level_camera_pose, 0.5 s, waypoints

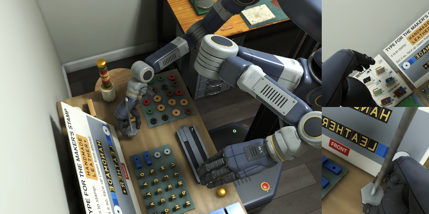R -114 1154 622, 21 91 -37, -86 0 -50, 24, tips 15 20 124, 16 74 125, 6 45 63, -10 42 56, -22 42 51. L 153 761 301, -25 97 -5, 95 26 18, 96, tips 15 12 123, 21 -106 124, 4 -106 125, -13 -107 122, -28 -104 102. Base. Camera 2022, 0 85 53, 100 0 0
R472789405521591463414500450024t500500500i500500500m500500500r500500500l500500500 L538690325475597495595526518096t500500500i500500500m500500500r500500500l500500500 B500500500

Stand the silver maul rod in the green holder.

R469784418506591458401500486009t502522495i503478495l500500499
